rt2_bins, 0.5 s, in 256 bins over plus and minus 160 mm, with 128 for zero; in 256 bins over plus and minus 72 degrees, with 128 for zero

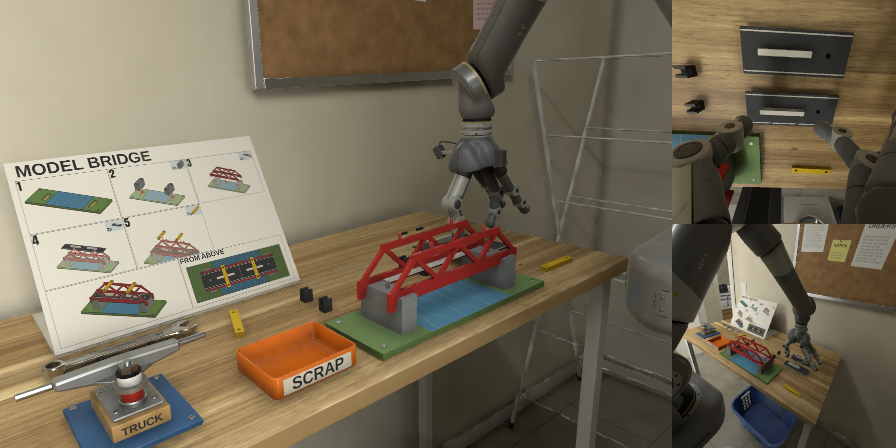R 553 -129 73, 0 -1 -100, -6 -100 1, 77, tips 0 -52 176, 30 125 157, 0 49 178, -30 124 158. Camera -58 759 370, 73 -63 -27, -66 -75 -4

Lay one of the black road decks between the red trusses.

0 128 127 112 128 128 128 126 128 128 128 128 128 128 128 128 128 128 128 128
